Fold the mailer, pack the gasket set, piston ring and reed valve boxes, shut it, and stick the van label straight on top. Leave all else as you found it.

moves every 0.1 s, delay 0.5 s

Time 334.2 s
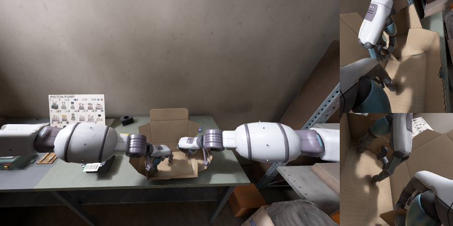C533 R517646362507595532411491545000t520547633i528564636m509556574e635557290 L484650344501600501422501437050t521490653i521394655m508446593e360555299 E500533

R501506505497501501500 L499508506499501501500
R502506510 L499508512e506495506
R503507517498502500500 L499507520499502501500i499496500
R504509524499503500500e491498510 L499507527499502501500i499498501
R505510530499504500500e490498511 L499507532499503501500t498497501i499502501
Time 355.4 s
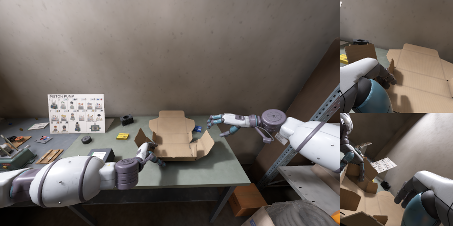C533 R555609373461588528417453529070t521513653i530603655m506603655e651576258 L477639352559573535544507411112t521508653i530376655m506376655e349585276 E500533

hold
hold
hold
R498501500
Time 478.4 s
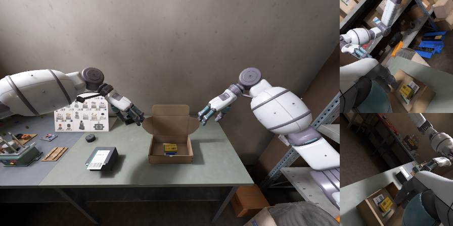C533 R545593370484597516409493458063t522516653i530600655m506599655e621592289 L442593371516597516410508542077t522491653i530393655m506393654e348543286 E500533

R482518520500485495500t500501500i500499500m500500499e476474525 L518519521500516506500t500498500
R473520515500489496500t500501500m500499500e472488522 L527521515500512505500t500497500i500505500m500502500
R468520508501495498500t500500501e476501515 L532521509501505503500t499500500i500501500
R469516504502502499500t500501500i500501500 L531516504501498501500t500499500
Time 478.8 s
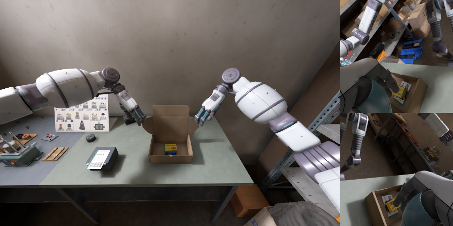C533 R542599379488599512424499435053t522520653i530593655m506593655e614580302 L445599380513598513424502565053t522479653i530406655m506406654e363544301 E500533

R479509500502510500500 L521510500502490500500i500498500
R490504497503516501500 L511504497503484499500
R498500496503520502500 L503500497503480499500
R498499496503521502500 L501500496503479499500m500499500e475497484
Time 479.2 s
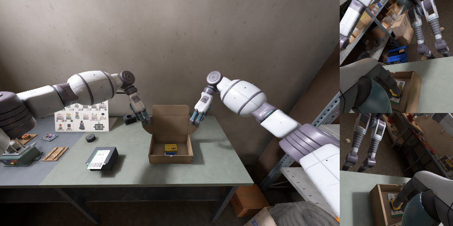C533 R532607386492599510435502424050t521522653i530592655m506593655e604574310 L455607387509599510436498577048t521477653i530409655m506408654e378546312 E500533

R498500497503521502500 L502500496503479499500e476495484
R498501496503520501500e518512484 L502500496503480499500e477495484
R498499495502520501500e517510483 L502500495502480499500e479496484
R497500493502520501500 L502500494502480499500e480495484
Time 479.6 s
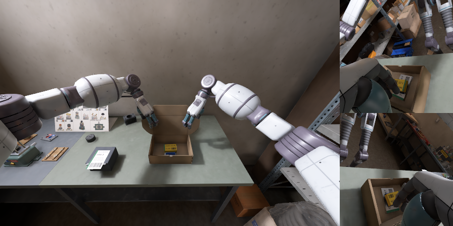C533 R527610386494599514422504437049t522523653i530592655m506592655e606578308 L460610387507599514423496563049t521477653i530407655m506408654e375548310 E500533

R497499493502520501500 L503500493502480499500e482493485
R496501493502520501500t501501500m500500499 L504500493502479499500t501500500m500501500e484492487
R495499494501521500500 L506500493501479500500e487490489
R494500494501521500500 L507500493501479500500e490489491
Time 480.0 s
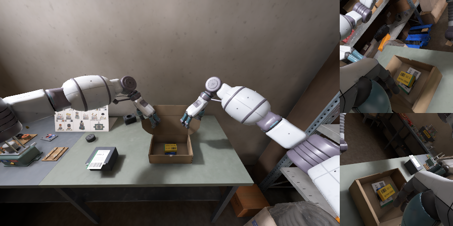C533 R526610384498598519408505462050t521522653i530592655m506592655e613582302 L461610385503598519408495539049t521477653i530407655m506407654e367546304 E500533

R492499494501520500500t502502500m499501500 L508499494501480500500e493487493
R490499494501520500500 L509499495501480500500t502499500m499499501e496485495
R488500494500520501500t503502501m499503501 L511500495500480500500m499498501e499485498
R486499495500520501500 L514499495500480500500t503499500
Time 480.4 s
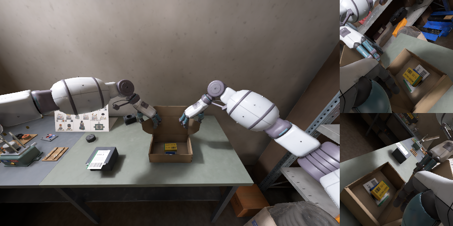C533 R525610382503598521401506489049t520522653i530592655m506592654e619583296 L463610383497598520401495512049t520477653i530407655m506408654e361542300 E500533

R481501495499517500500 L519500495500483500500m499497500
R478499496500511500500t504502500 L521499495500488500500t503498500
R491499497500500500500 L508500497500500499500
R509498499501489500500t503503499 L491498499500511500500t503498500m500497500e495504496
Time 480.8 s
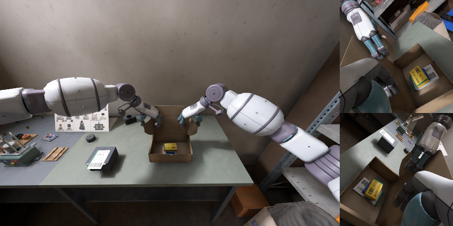C533 R521610380509598519402506517049t520523653i530592655m506591654e622583294 L466610381492598519401495484049t520478653i530407655m506409655e360537298 E500533

R519494500501483500500t502503499 L481495501501517500500e490507492
R518490500500481500500m500499500 L483489500500519500500t501498500m501501500
R516484499500480500500 L484485499500520500500
R513477498500481500500t500501500 L486477497500519500500t500498500
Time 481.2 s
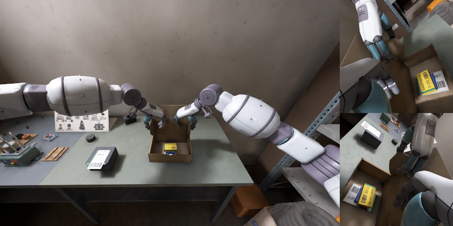C533 R515610377511598517405506531050t522522654i530592655m506594655e619584295 L472609378489598517405495470050t521478653i530407655m505407655e362534300 E500533

R507464493500487500500t499500500 L492464493500512500500e495490494
R501455488 L498454489499505500500t499499500e496482494
R499464490t498499500 L501464490t499501500e498484496
R500486495t498498500 L501486494
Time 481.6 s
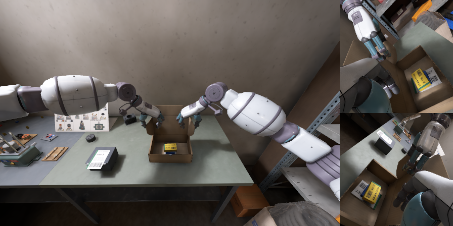C533 R522606378506598521400505506048t524525653i530592655m505593655e622582294 L465606379494598521400495494049t523477653i530407655m506406655e358537297 E500533

R500501500 Lt499501500
Lt499501500
hold
hold
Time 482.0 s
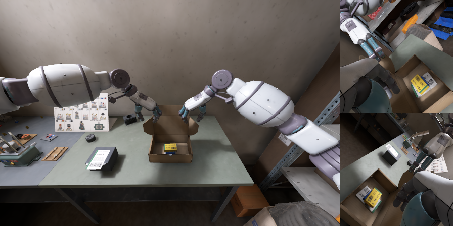C533 R523591375504597522400505495047t523525653i530592655m506593655e623576296 L463591376497598522400495506048t522475653i530407655m506407655e357532295 E500533

hold
R500498498 L501499498
L501499499
hold
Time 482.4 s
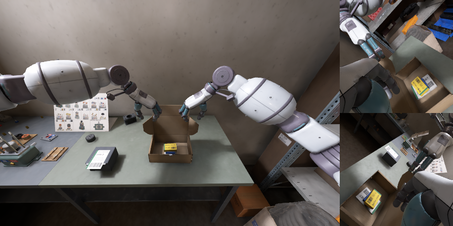C533 R523591374504598521400505495049t521523653i530592655m506593655e623576296 L464591375496598521400495505049t522476653i530407655m506407655e357532294 E500533

hold
R500500499
hold
R500493499t500502500i500497500m500497500 L499501494500500498500t500498500i500503500m500502500
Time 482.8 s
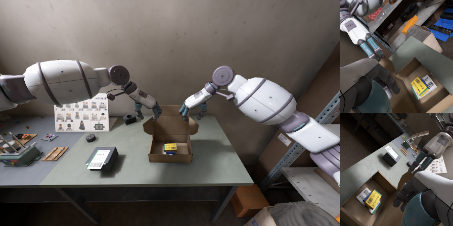C533 R523591374504598521400505495049t521523653i530592655m506593655e623576296 L464590375496598521400495505049t522477653i530407655m506407655e357532295 E500533

R500474497t500501500i500499500m500498500 L497505476498499494500t500495500i500505500m500505500
R498457494500503501500t501511499i500492499m500496499e500479506 L495511461497499491500t500498500i500501500m500501500e473514473
R493455494500509503500t500501500i500498500m500498500e502480504 L494520459496499490500t501488498i500507499m500504499e473518472
R489467496500515505500t500501500i500498500m500499500 L496529469496499491500t500499500i500502500m500502500e481520479
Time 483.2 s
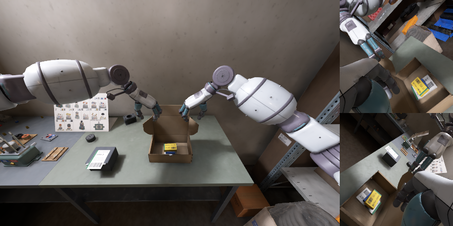C533 R523591374504598521400505495049t521523653i530592655m506593655e623576296 L464590375496598521400495505049t522477653i530407655m506407655e357532295 E500533

R489483500500518506500t500511498i500492498m500495499 L500539485496500494500t500495499i500505499e491523491
R490490504500519506500t500501500i501500500m500498500 L502542498496500496500t499504501i500498501e499522500
R490496505500519506500t500506499i500496499m500497499 L503545504496501497500e503522505
R489494504500519507500t500494501i500505501m500501501 L502542503497500498500e504519505
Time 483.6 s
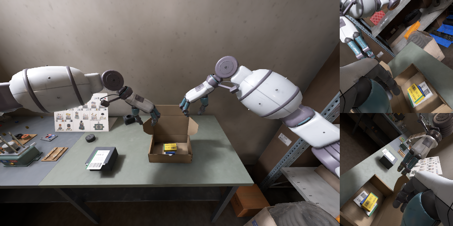C533 R523577372504598521400504500038t522529653i530587654m506589654e623570298 L463594363506598518400505504041t522472653i530411655m506410654e348537286 E500533

R487494501501519507500t500496501 L500540501498500498500e504519504
R488495500501519506500 L500538500e504518503
R488497501501519506500 L500537500i500500499e504518503
R488497503500519506500 L501535501500500500500e504516503
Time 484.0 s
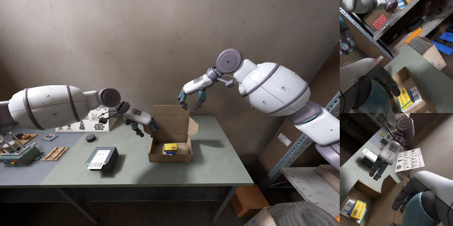C533 R518572372501598520403496526033t522532652i530585654m506587654e624568297 L463610359512598512401512504038t522471653i530413655m506412654e346545284 E500533

R488499503500519506500 L500536500e504516503
R488497502500519506500 L500530500e504512503
R488497501501519506500 L499518500
R488496501501519506500
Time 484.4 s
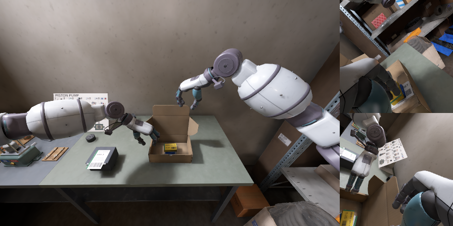C533 R513570373498598521414488550038t521529653i530588654m506587655e624569297 L464626360514598511401514503039t521472653i530412655m506412654e348553287 E500533

R488497502501519506500
R488498504501519506500
R487499506500519505500
R487499508500520504500
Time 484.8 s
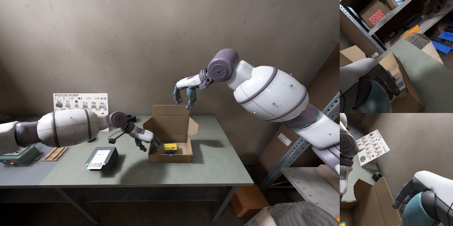C533 R508569374495598521432481571038t521529653i530588654m506587655e622570299 L464638360514599510401514503039t521472653i530412654m506412654e350558287 E500533

R486500510501520504500 L500500500
R485502513501520503500
R485505517501520501500
R485508521500519500500
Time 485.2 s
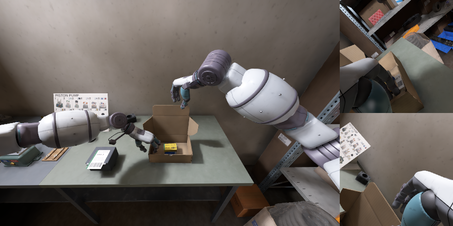C533 R503568376493597523455476586038t521529653i530588654m506587655e616572303 L463638360514598510401514503039t521472653i530412654m506412654e350558287 E500533

R485515523500518499500e468500517
R488522520500515499500e474503512
R493531511501509499500e487511503
R498532503e498516497
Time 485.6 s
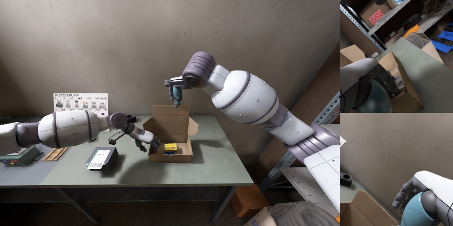C533 R498568381495597525482474595038t521529653i530588654m506587655e605573310 L464638360514598510401514503039t521472653i530412654m506412654e350558287 E500533

R501521500
hold
hold
hold
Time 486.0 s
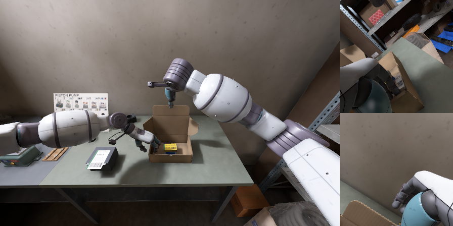C533 R493577388500597525501475597038t521529653i530588654m506587655e595575315 L464638360514598510401514503039t521472653i530412654m506412654e350558287 E500533

hold
hold
hold
R501501501 L501501501
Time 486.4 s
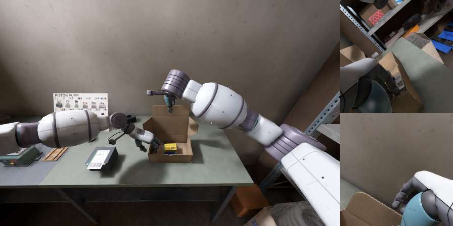C533 R493581388500596526502474596038t521529653i530588654m506587655e595578314 L464638360514598510401514503039t521472653i530412654m506412654e349558287 E500533

hold
L500501501
R500500501
hold
Rt500501500m500499500 Lt500499500i500499500
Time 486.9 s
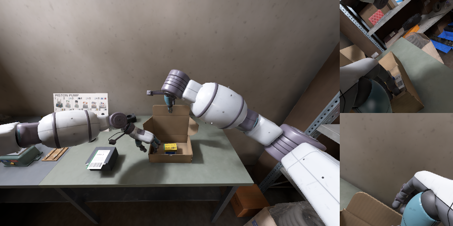C533 R493582388500597526502474597038t521529653i530588654m506587655e595578313 L464638360514598510401514503039t521472653i530412654m506412654e350558287 E500533

Rt500504500i500497500m500496500 Lt500495500i500502500m500504500
Rt500506500i500496500m500495500 Lt500494500i500504500m500505500
Ri500496500m500495500 Lm500505500
Rt500504500i500496500m500495500 Lt500495500i500504500m500505500
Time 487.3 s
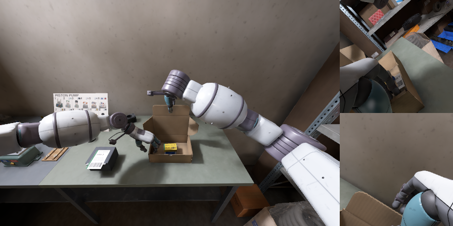C533 R493582389501597526502474597038t521529653i530588654m506587655e596578313 L464638360514598510401514503039t521472653i530412654m506412654e350558287 E500533

Rt500504500i500496500m500495500 Lt500496500i500504500m500505500
Ri500496500m500495500 Lt500496500m500505500
Rt500504500i500496500m500495500 Lt500496500i500504500m500505500
Rt500504500i500496500m500495500 Lt500495500i500504500m500505500
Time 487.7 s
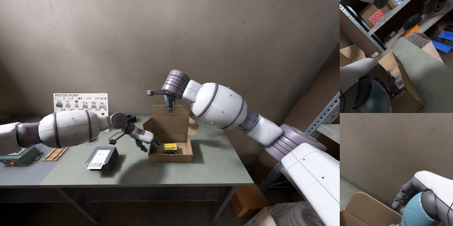C533 R493582389500597526502474597029t522534653i530584654m506583655e596578313 L464638360514598510401514503030t522467653i530415654m506417654e350558287 E500533

Rt500504500i500496500m500495500 Lt500495500m500505500
Rt499504500i500495500m500494500 Lt500495500i500504500m500505500
Rt499504500i500495500m500494500 Lt499495500i500504500m500505500
Rt500504500i500495500m500494500 Lt499495500m499500500
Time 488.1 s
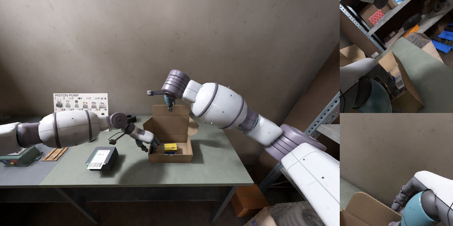C533 R493582389500597526502474597020t522538653i530579654m506577655e595578313 L464638360514598510401514503021t522462653i530419654m506423655e350558287 E500533

Rt500505500i500495500m500494500 Lt500500499i500504500
Rt500505500i500495500 Li500504500m500499499
Rt500500499i500495500m500499500 Lt500501499i500504500
Rt500499500i500495500 Li501500500
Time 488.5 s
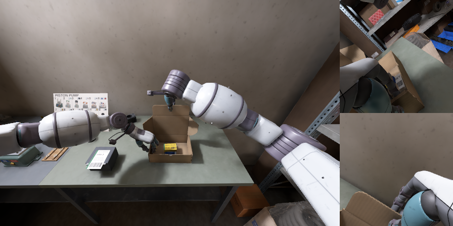C533 R493582389500597526502474597009t521542653i530574655m506570655e595578313 L464638360514598510401514503010t522457654i530424654m506428655e350558287 E500533

Rt501507498i500497499m501496498 Lt501491498i500504498m500503499
Rt501517495i500493496m501493497 Lt502482495i500510496m500506498
Rt502525491i499489494m501491496 Lt502477492i499514495m500508497
Rt502524491i499488494m500490495
